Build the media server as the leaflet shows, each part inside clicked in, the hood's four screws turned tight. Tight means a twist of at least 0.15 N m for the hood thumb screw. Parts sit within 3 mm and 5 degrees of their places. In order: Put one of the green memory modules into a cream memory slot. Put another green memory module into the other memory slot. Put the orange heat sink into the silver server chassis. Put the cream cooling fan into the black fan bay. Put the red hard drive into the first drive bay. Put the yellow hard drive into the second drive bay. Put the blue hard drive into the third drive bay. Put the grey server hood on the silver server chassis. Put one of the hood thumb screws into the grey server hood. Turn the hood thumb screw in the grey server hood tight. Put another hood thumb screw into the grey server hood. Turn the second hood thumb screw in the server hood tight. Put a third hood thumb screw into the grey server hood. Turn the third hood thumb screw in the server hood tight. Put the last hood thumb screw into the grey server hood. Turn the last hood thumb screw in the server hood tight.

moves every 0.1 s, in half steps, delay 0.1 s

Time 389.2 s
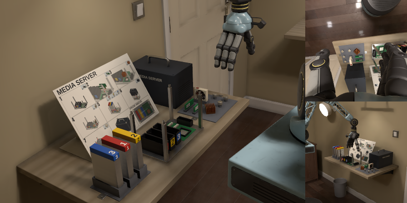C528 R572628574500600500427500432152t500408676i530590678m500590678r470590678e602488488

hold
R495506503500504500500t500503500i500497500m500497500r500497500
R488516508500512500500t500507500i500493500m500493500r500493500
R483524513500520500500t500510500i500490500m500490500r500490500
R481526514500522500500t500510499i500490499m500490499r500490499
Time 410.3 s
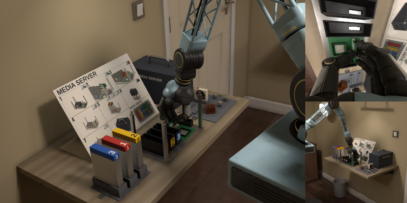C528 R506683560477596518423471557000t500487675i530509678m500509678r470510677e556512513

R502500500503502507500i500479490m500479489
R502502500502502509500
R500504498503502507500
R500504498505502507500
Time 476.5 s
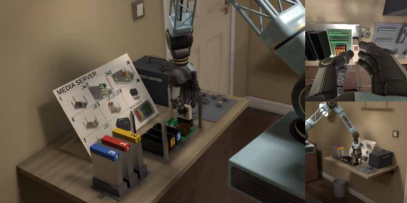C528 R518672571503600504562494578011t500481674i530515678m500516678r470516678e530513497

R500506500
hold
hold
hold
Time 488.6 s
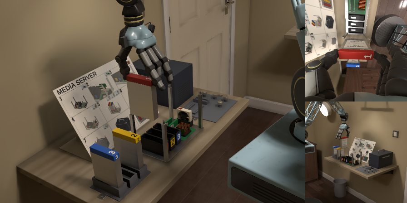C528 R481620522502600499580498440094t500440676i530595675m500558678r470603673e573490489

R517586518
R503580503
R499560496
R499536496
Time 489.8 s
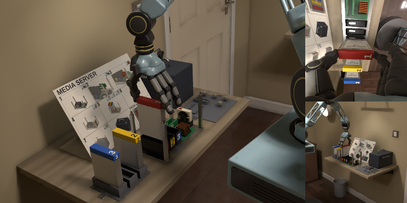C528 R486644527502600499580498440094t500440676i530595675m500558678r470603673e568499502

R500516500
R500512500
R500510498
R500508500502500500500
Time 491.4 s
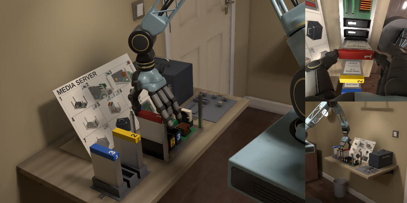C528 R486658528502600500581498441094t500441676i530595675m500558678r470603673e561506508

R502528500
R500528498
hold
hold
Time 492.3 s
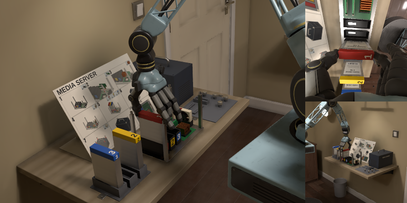C528 R486659528502600500581498441094t500441676i530595675m500558678r470603673e561505507

R498490498
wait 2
R498496498t500524498m500463495r500503499
R498498498t500501500m500500501r500501500
Rt500499500m500500501
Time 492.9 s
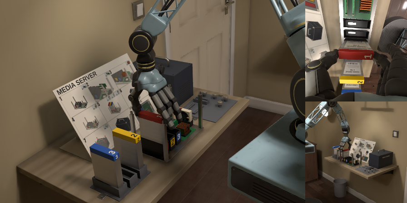C528 R486658528502600500581498441095t500440676i530595675m500558678r470604673e561505507

R498492498m500501500
R500476498t500499500
R500458498i500502499m500500499r500502499
R497442495t500495500i500505498m500504500r500505497
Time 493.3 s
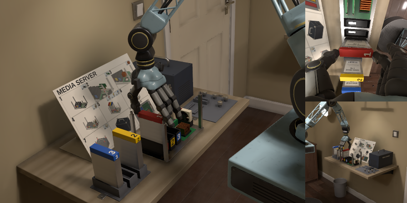C528 R486655527502600500581498441100t500438676i530595675m500561678r470602674e562504506

R487436485t500490500i500514492m500509500r500509494
R467448462i500517490m500509500r500515489
R448470439t500494500i500516490r500511492
R438488429i500512492m500502500r500507494
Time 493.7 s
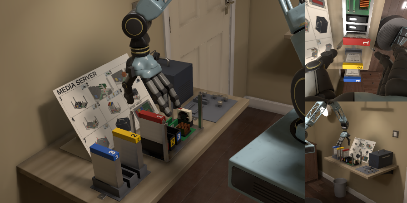C528 R481643522502600500581498441115t500429676i530609668m500568678r470612668e564498500

R436498427498502500500i500509494r500510492
R438508427i500507495r500509492
R443518434i500506495r500510491
R466532458500500502500i500504497r500505496
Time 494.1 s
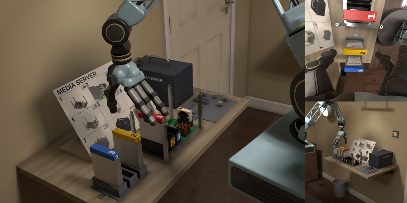C528 R467644506502600499580498440117t500429676i530621660m500570678r470620662e554499496

R489540485r500505496
R502528500r500505496
Rr500502498
hold
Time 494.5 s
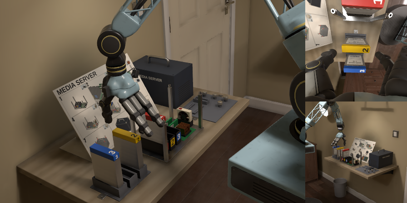C528 R464650503502600499580498440117t500429676i530625657m500570678r470624658e548503497

hold
hold
hold
R500514500
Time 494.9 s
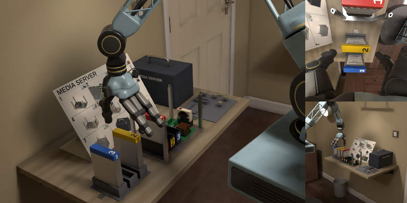C528 R464650502501600499580498440117t500429676i530625657m500570678r470624657e548502497

R500528502500498500500
R500536502
R500536500
R500530500
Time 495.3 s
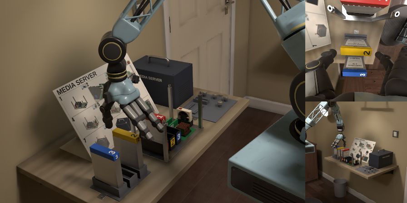C528 R464656503502600499581498441117t500429676i530624657m500570678r470624657e546505499

R500522500
R500512500
hold
hold
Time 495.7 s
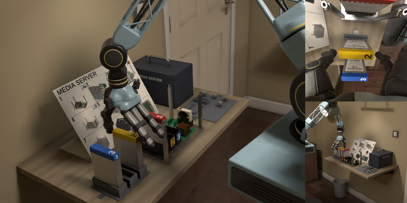C528 R464660503502600499581498441117t500429676i530624657m500570678r470624657e543508501

hold
Rt500503500m500497500
Rt500505500m500495500
hold
Rm500495500
Rt500502500m500495500
Rm500495500
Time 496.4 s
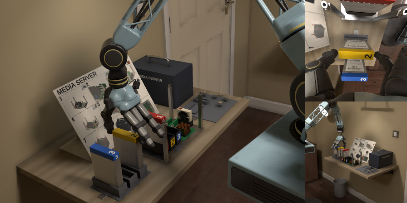C528 R464660503501600499581498441108t500433676i530624657m500565678r470624657e543508501

Rt500503500m500495500
Rt500504500m500495500
Rt500504500m500500501
Rt500504500m500501500
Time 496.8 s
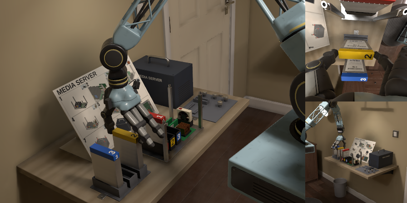C528 R464660503501600499581498441103t500434676i530624657m500561678r470624657e543508501

Rt500504500
hold
Rt500499500
Rt500515500i500498501m500474499r500497503
Rt500532497i500495504m500449491r500493506
Rt500546491i500492506m500432479r500493506
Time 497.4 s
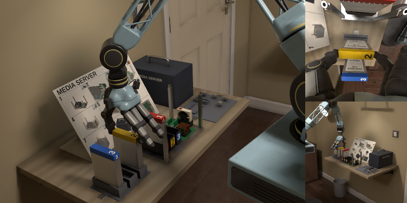C528 R464660503501600499581498441096t500439676i530623659m500559678r470623658e543508501

Ri500492506r500492506
R500498500t500547490i500492506m500432478r500492506
Ri500492505r500492506
Ri500492505r500492505
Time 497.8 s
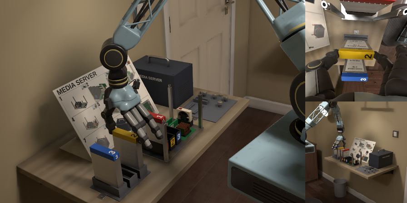C528 R464660503501600499581498441094t500441676i530614665m500558678r470614666e543508501

Ri500492505r500492505
Ri500492505r500493504
R502486500i500492505r500492504
R502466500i500492504
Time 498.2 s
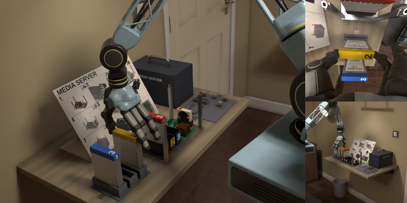C528 R464660503501600499581498441094t500441676i530604671m500559678r470605672e543508501

R500446500i500492504r500494503
R500430500500502500500i500494503r500494503
R502416502500510500500
R505402505500526498500
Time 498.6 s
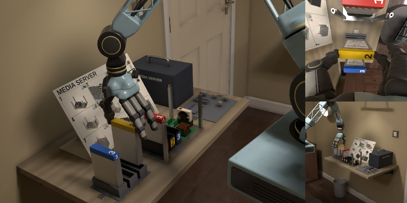C528 R464648503501600499580498440094t500441676i530596676m500559678r470597675e548503498

R508400510500546498500
R510408512500566498500
R511424515500580498500
R513442515500584498500
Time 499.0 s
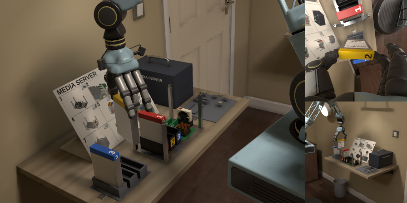C528 R466628505501600499550498413094t500441676i530595676m500558678r470595676e556493487

R513456515502582498500
R513464517502582498500
R513470517502582498500
R513476517500582498500
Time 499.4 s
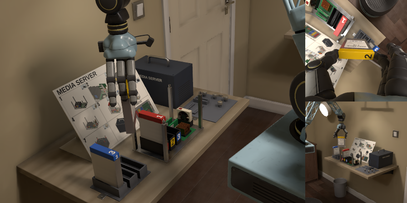C528 R469619508501600499488499401094t500441676i530595676m500558678r470595676e558487477

R511478515500582498500
R513480515502580498500
R513482515502580498500
R513486515502582498500
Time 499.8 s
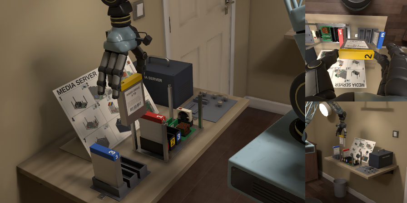C528 R471616511502600499438500422094t500441676i530595676m500558678r470595676e558485471

R513488515502582498500
R513488515502582498500
R515490516500582498500
R513492515500582498500
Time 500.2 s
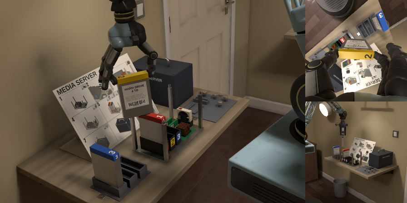C528 R474613515502600499402502481094t500441676i530595676m500558678r470595676e558483467

R513494515502582498500
R513494515502582498500
R513494515502582498500
R513496517502582500500
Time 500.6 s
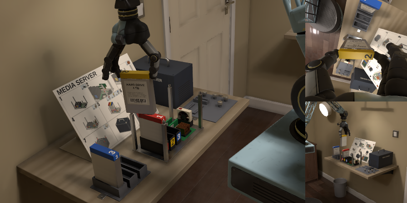C528 R477613518502600499407502535094t500441676i530595676m500558678r470595676e557483464

R513496515502582500500
R515496514502582498500
R513496515502582498500
R513496515502582498500
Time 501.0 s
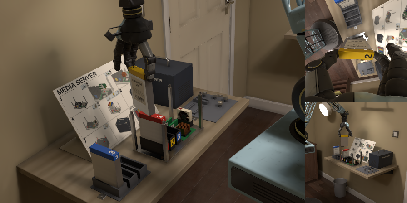C528 R480613522502600499452502588094t500441676i530595676m500558678r470595676e556482462

R513496515502582498500
R513496515502582500500
R513496515502582500500
R513496515502582498500
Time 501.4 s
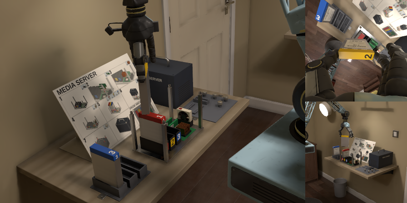C528 R483613525501600499514500599094t500441676i530595676m500558678r470595676e554482460

R513496515502582498500
R513496515502582498500
R513496515502582500500
R513496515502582500500
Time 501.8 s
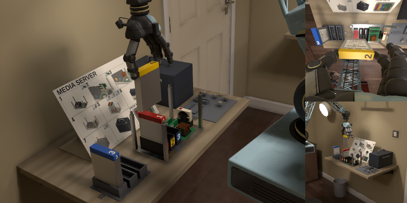C528 R485612528502600499570499572094t500441676i530595676m500558678r470595676e553482459

R513496515502582498500
R513496515500582498500
R513498515502582498500
R513498515502582498500
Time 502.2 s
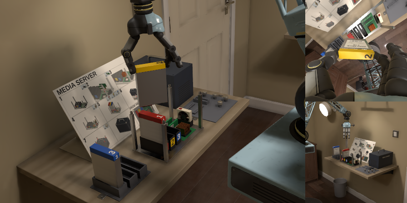C528 R488612532502600499599498517094t500441676i530595676m500558678r470595676e551483457

R514502513502582500500
R513506515502582500500
R512528513502570498500
R507560508500546498500
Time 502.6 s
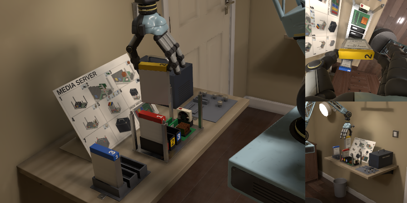C528 R491614535501600499590499456094t500441676i530595676m500558678r470595676e548484456

R503588505500526500500e461526530
R503600503e457530538
R504588501e460528532
R502566498e470524524
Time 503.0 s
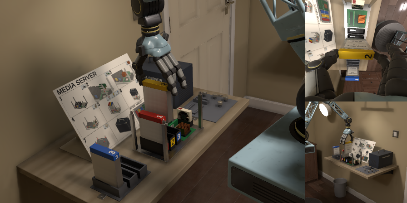C528 R492634536502600499581498441094t500441676i530595676m500558678r470595676e539489462

R500542498e482518519
R502526498
R500514498
hold
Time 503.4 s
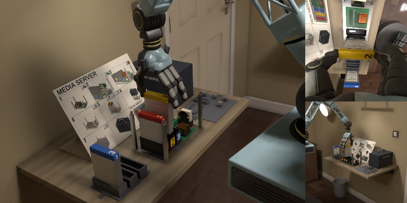C528 R492644536502600499581498442094t500441676i530595676m500558678r470595676e534493467

hold
R502494500
hold
R500496500500502500500
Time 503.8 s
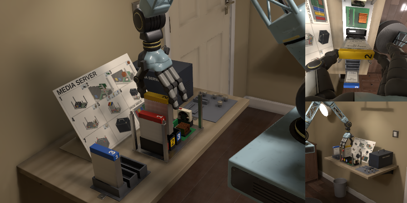C528 R492644536502600499581498442094t500441676i530595676m500558678r470595676e533493467

R500498500
R500504498500502498500
R498510498
R498512498
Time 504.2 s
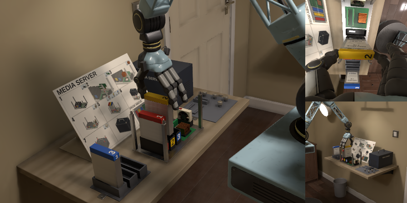C528 R492645536502600499580498441094t500441676i530595676m500558678r470595676e533494467

R500512500
R502510500
R500508500
R500504500
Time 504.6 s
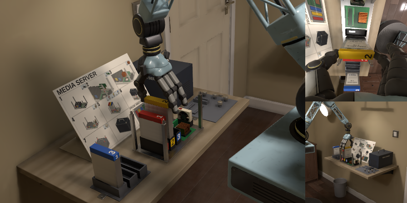C528 R492648536502600499580498441094t500441676i530595676m500558678r470595676e531495468

hold
hold
hold
hold
R500516498
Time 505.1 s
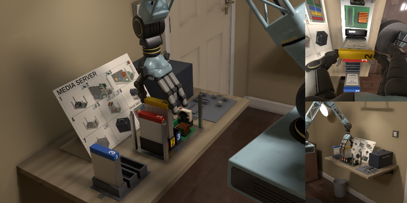C528 R492649536502600499580498441094t500441676i530595676m500558678r470595676e530496468

R500534498
R500540500
R500534500
R502524500
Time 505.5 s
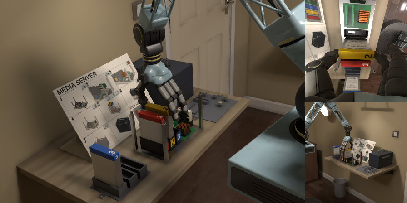C528 R492656536503600499580497441094t500441676i530595676m500558678r470595676e527499471

R502520500
R500522498
R500528498
R500528498
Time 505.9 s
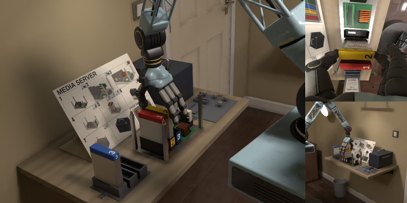C528 R492659536502600500580498441094t500441676i530595676m500559678r470595676e525500473

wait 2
R501518496
R501508496
R500498498
R500490498
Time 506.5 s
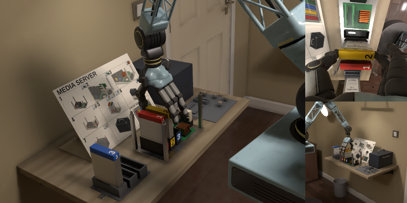C528 R492659536502600499580498441094t500442676i530595676m500559678r470595676e526501472

R500490498
hold
R498490498
hold
R498494498t500536495m500446488
R498496498t500512499m500481499
R498498498t500499500m500500501
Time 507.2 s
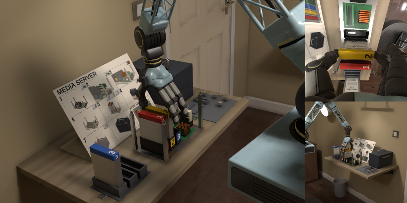C528 R492658536502600499580498441094t500441676i530595676m500559678r470595676e526500472

Rm500501500
R498492498
R500474498t500500501m500499500
R500452498500498500500t500498501m500501500
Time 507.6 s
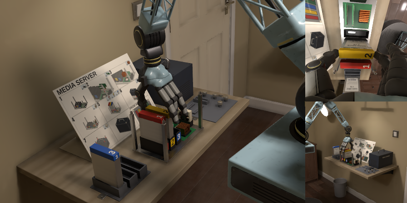C528 R492657536502600499580498441099t500438676i530595676m500561678r470595676e526500472

R495440495500480500500t500491501i500510495m500508500r500510495e537470481
R490438488500458500500t500489500i500519490m500509500r500517491
R485454482498438500500i500523486m500507500r500519489
R483474476496424499500t500496499r500516489
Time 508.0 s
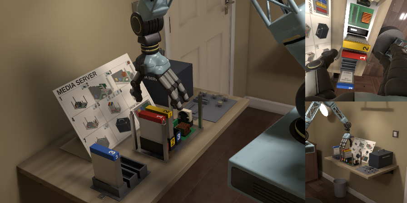C528 R490645534502600500591498459114t500430677i530609670m500568678r470607671e533494468

R479490475496418501500r500511491
R479496475498416502500i500505496r500510492
R481498473498418502500r500507494
R481498473498418502500i500505496
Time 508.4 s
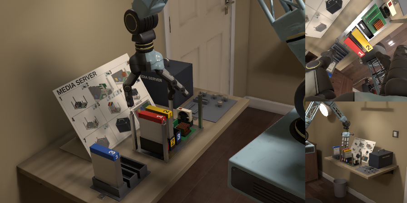C528 R486642528503600500598498521118t500428676i530618663m500570678r470622659e538492468

R481500475498416502500i500505496r500501499
R481500475498416502500i500504496r500503497
R479500473496418501500
R479500475496418501500i500504496
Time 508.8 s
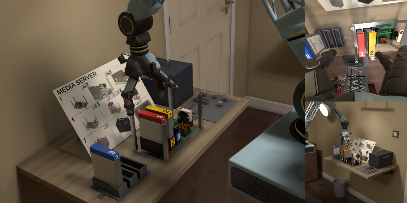C528 R481642523502600500566499575118t500428676i530621660m500570678r470622659e541491470

R481500475498418502500e514500519
R481500473498418502500
R481500475498418502500
R479500475498418502500
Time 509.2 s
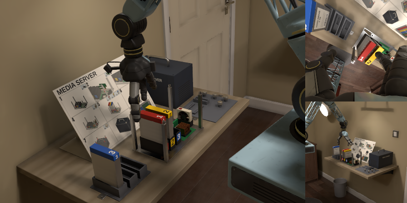C528 R477642517502600500508500600118t500428676i530622660m500570678r470622659e543491473

R479500475498418502500i500505496
R481498473498418502500
R481498473498418502500i500503497
R481500473498416502500
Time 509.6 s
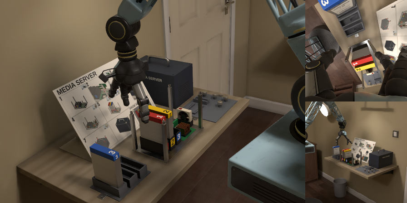C528 R472642512502600500448501585118t500428676i530625657m500570678r470622659e545492477

R481502475498416502500i500499500
R481500475498418502500
R481500475498418502500e508512528
R481500475498418502500i500501500e508514530
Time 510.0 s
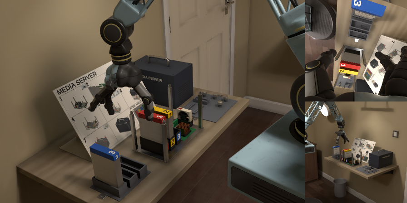C528 R469642507502600500410502544118t500428676i530624657m500570678r470622659e546493480

R481500475498418500500i500500501e504514529
R481500473498418500500i500500501
R479500475498418502500
R481500475498418502500
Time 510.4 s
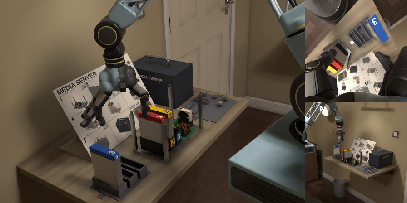C528 R464642500502600500403502474118t500428676i530625657m500570678r470622659e547496487

R481500475498418502500
R481500473498416502500
R481500475498416502500
R479500475498418502500
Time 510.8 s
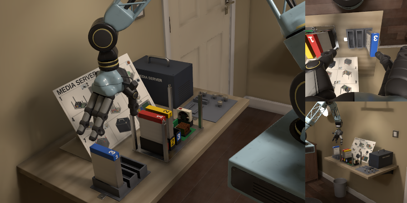C528 R459642495502600499438501422118t500428676i530623658m500570678r470622659e547500493

R479500473498418502500
R481500473498418502500e498530536
R481500475500418502500e498532538
R481500475500418502500
